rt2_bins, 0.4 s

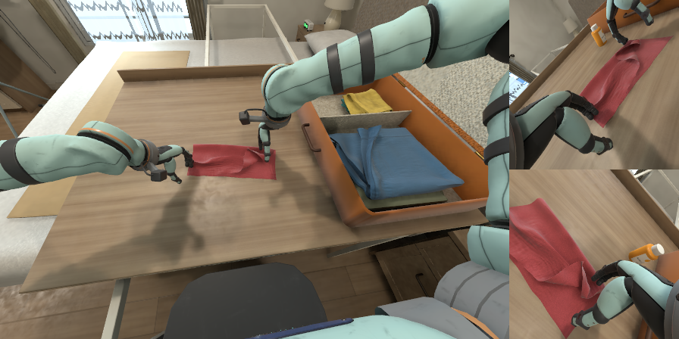R 474 -97 48, -42 5 -91, 91 -2 -42, 62, tips 13 2 105, 18 76 105, 3 78 105. L 447 133 27, -12 -10 -99, -91 40 7, 44, tips 12 -11 105, 18 -67 105, 4 -68 105. Base. Head -9 46. Camera 170 -11 430, 54 -10 -84, -15 -99 3

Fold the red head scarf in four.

0 135 133 131 124 100 96 95 128 132 128 128 123 128 128 123 128 128 128 128 128 128 128 116 128 128 128 128 128 128 128 128 128 128 128 128 128 128
